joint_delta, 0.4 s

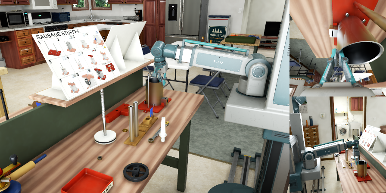R joints -7 97 40 5 -20 -99 91, 547 -15 153, 0 -34 -94, 100 5 -2, 4. Torso joints 637. Base. Camera 51 1263 603, 40 -84 -37, -90 -43 0

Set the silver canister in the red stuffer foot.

R501500500500500500499514
